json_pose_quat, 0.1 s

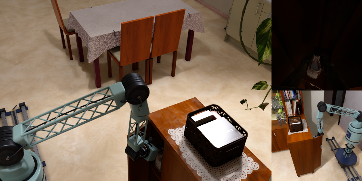R 907 -5 792, 76 24 -61, 30 -95 0, 29. Camera 166 -1056 2344, 35 69 -63, 89 -45 0
{"arm": {"position": [0.907, -0.005, 0.792], "rotation": [0.066, -0.886, -0.135, -0.439], "gripper": 0.029}}

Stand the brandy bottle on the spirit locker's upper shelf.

{"arm": {"gripper": 0.054}}
